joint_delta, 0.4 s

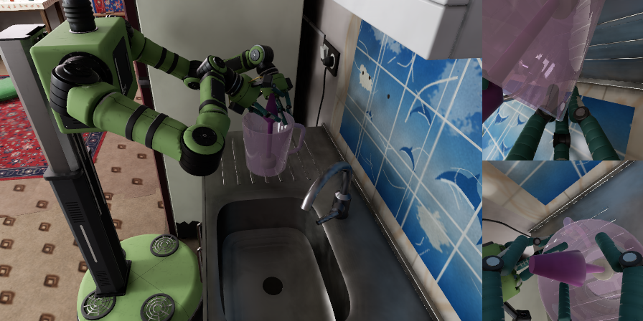R joints 69 28 -73 121 -155 92 81, 547 -37 355, 79 11 -60, 4 -99 -12, 87. L joints 50 15 -35 84 60 -78 40, 598 -6 298, 30 -63 -71, 9 76 -64, 13. Torso joints 749. Camera 360 -917 826, 8 80 -59, 99 -10 -1

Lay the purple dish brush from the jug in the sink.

R499500500498499498499460 L499500500501499501499495
